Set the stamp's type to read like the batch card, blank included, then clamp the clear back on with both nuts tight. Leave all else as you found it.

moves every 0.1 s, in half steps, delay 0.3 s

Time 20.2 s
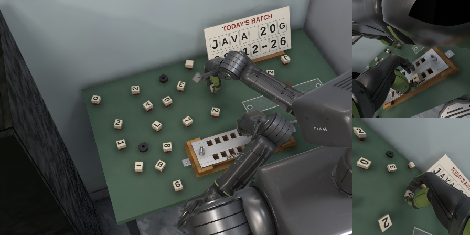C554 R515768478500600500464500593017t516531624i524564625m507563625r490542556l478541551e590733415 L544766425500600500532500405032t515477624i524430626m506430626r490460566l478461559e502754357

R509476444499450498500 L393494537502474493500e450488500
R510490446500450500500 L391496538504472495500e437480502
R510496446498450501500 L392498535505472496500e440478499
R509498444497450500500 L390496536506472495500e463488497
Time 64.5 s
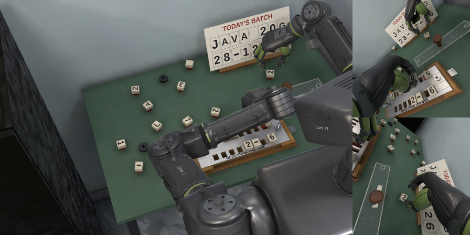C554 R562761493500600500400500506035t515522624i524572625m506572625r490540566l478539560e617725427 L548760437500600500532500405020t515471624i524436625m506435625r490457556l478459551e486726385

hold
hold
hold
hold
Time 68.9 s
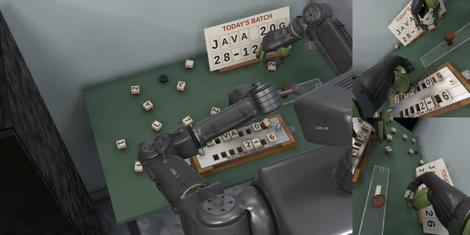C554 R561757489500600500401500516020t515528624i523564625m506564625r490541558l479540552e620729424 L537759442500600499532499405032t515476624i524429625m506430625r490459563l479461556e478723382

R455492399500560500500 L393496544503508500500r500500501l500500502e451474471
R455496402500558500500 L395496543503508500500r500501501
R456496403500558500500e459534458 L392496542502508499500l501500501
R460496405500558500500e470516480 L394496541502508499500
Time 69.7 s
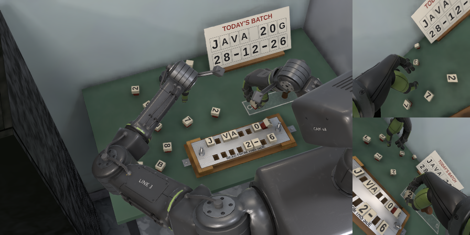C554 R543754448500600500446500584021t515528624i523563625m506564625r490542556l478542551e615749403 L490758461500600499519499402032t515477624i524429625m506429625r490460566l479461559e456713371

R498534491e508504491 L407500539501508502500
R503522498e507504492 L428510530501506502500
R503508498 L451526518501504502500
L476532508
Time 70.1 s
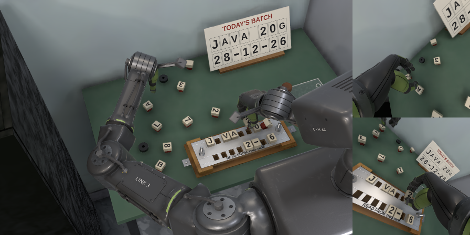C554 R538760437500600501467499594021t515528624i523563625m506564625r490542556l478542551e614749404 L467759471500600499511499401032t515477624i524429625m506429625r490460566l479461559e455709372

L494528502
L502518499
hold
hold
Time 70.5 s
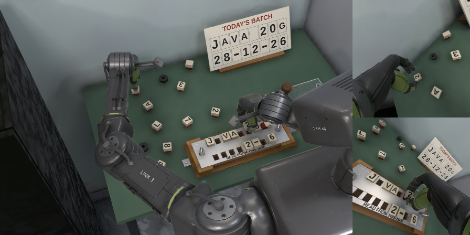C554 R538763437500600500467500595021t515528624i523563625m506564625r490542556l478542551e615749403 L455764476500600499508499400032t515477624i524429625m506429625r490460566l479461559e460708377

hold
hold
hold
R503498500 L506498498
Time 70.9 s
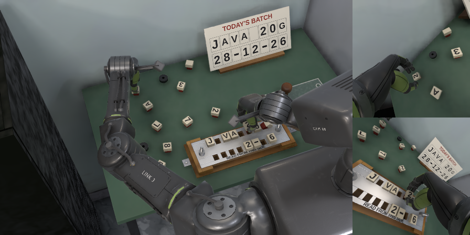C554 R538763437500600500467500594021t515528624i523563625m506564625r490542556l478542551e615749403 L455766476500600500508500400032t515477624i524429625m506429625r490460566l479461559e460709377

hold
hold
hold
hold
hold
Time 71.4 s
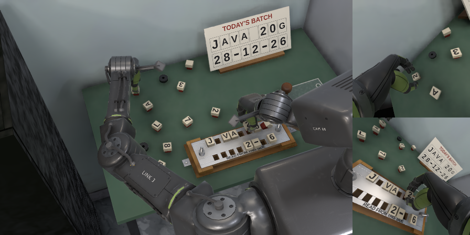C554 R538763437500600500467500594021t515528624i523563625m506564625r490542556l478542551e615749403 L455766476500600500508500400032t515477624i524429625m506429625r490460566l479461559e460709377

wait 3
R508500497499502506500 L501498502500502500500
R512504496499502508500 L498500504500504500500
R508508497 L499500506
R504510499 L499502506501502502500
R502514499 L500510503
R502516499 L502518499500502500500
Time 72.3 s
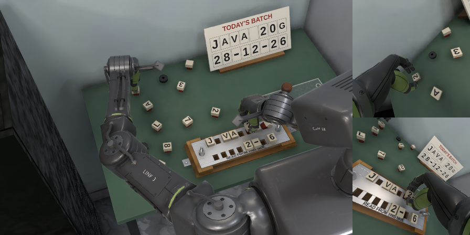C554 R539764436497600499468500595021t515528624i523563625m506564625r490542556l478542551e617750401 L455767477500600499506499400032t515477624i524429625m506429625r490460566l479461559e462709379

R502514499 L502520496
R503508498 L502516499t500495500i500505500m500505500
R502502499 L502510499
L503504498t500495500i500505500m500505500
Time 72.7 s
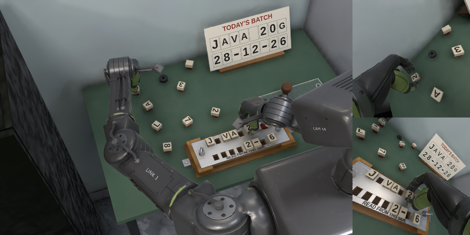C554 R539768437497600499468500595021t515528624i523563625m506564625r490542556l478542551e619751400 L454771478500600499505499400032t515477624i524429625m506429625r490460566l479461559e464710380

Lt500496500i500505500m500505500
L502498499t500496500i500505500m500505500
Lt500499500i500506500m500505500
Lt500497499i499501499m500501499
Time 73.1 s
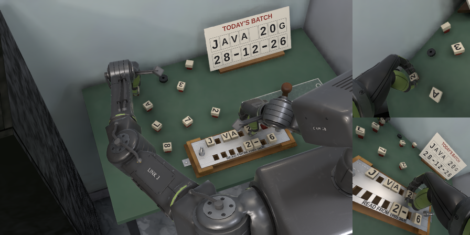C554 R539768437497600499468500595021t515528624i523563625m506564625r490542556l478542551e619751399 L454773478500600500505500400022t515471624i524435625m506435625r490460566l479461559e465711380

Lt500492498i499502499m500502499r500500498l500500499
Lt501487496i499503498m500503498r500500497l500500497
Rt501508498i500495498m500497499r500501500 L504496495i499505498r500500497
Rt500503500i500498500m500499500 L508486491500502500500t501488497i499506499m499506498r500500497l501500497
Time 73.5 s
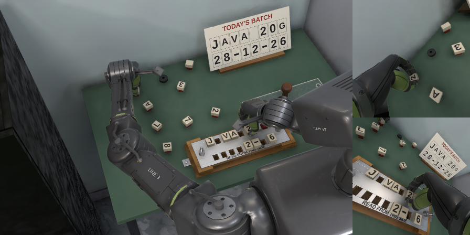C554 R539768437497600499468500595021t515528624i523563625m506564625r490542556l478542551e619751399 L454773478500600500505500400019t515471624i524437625m507437625r490460565l479461559e465711381

Rt500499500i500501500m500501500r500499500 L514470485500508500500r500500497
Rt500497500i499504500m500503500r500499500 L534444468500518500500r500500497l501499498
R503496498t500496500i500504500m500504500 L553424447500530500500i499506498r500500497l500500498
R502486499 L568422427500540500500e441484439
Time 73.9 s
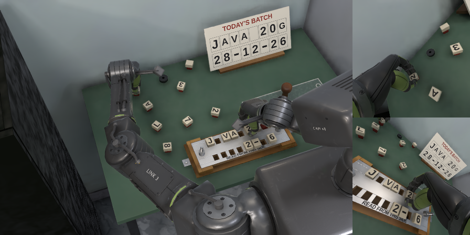C554 R539768437497600499468500595022t515527624i524564626m506565625r490542556l478542551e619751399 L456770477500600500502500400017t515470624i524437626m506437625r490460561l479461555e462711378

R498472501500496500500t500499500i500504500m500503500r500499502l500499502 L577436419500544500500m500505498r500499497l500500498e450484442
R489458508500486500500i500503500r500499503l500499503 L583462417499546498500e463492450
R480452517500474500500t500498500i500504500m500503500r500499507l501498506 L584486418499548498500
R470468527499464498500m500503500l500499504 L583498417497548500500r500499499l500499499
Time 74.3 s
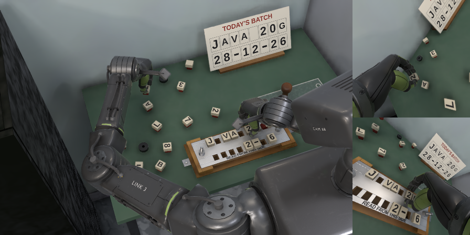C554 R539765437497600499467500594030t515523624i523568626m506569625r490541557l478542551e618751401 L469755463499600501476500403017t515470624i523437625m506438625r490460558l479460553e450708365

R464486532500456497500r500500504l500500502 L583498417499548498500
R461496531502450499500r500500502l500500502 L583500417499548498500
R459498532501450502500r500500502 L583500417499548498500r499499499l500499499
R459498532500450500500r500500502 L583498417498546501500
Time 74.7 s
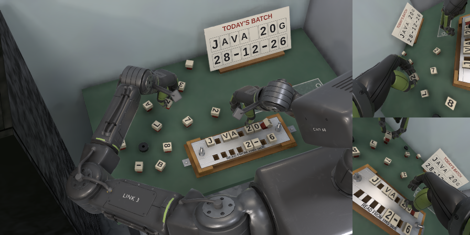C554 R532759442499600499444500583035t515522624i524572626m506572625r490540563l478540556e615745409 L486753445499600500443500418017t515470624i523437625m506438625r490459557l478459552e445709356

R459498532500450500500l501500501 L584500416498546501500
R461500531501450502500 L580504419499546498500
R464504529501454502500l500499501 L574510426499544498500e503508500
R471512521503464500500l500499501 L559526442500534500500e507512502
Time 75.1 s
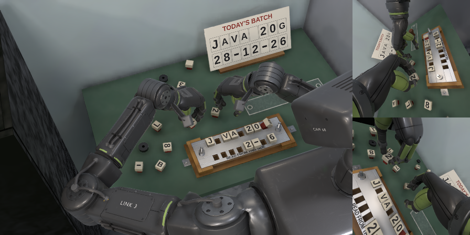C554 R524758448500600499420501560036t515522624i524572626m506572625r490540565l478540558e613740414 L502753429499600501421499439017t515470624i523437625m506438625r490458556l478458551e444710352

R481522514503474500500 L544540458498524501500e508520501
R493526508500486500500 L523542478497512500500e509520498
R500526500 L508536491499504498500
R502514499 L503520498
